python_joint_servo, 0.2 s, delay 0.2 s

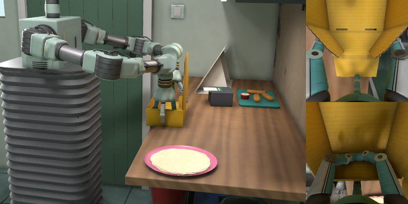R joints 81 23 -90 81 -127 100 -124, 554 -100 27, -1 5 -100, 88 -48 -3, 10, tips 0 -9 139, 6 -1 135, -20 13 145. L joints 70 41 -74 90 -123 95 -130, 542 181 36, 2 -29 -96, -84 -52 14, 142, tips 0 82 146, 72 -42 146, -77 -44 143. Torso joints 345. Base. Camera 807 -1656 558, -18 94 -28, 98 20 2
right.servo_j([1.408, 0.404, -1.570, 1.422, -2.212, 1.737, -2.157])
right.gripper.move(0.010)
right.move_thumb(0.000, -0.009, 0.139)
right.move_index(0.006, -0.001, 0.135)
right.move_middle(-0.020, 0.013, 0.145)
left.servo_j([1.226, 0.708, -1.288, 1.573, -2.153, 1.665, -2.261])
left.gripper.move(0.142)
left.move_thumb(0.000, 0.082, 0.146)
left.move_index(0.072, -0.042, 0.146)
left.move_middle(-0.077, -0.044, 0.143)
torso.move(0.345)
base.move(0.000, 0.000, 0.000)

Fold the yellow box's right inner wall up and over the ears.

right.servo_j([1.406, 0.407, -1.569, 1.410, -2.206, 1.730, -2.174])
right.gripper.move(0.000)
right.move_thumb(0.000, 0.006, 0.131)
right.move_index(-0.007, -0.004, 0.129)
right.move_middle(0.011, -0.009, 0.123)
left.servo_j([1.206, 0.710, -1.275, 1.563, -2.135, 1.644, -2.274])
left.gripper.move(0.138)
left.move_thumb(0.000, 0.079, 0.146)
left.move_index(0.070, -0.040, 0.147)
left.move_middle(-0.069, -0.040, 0.147)
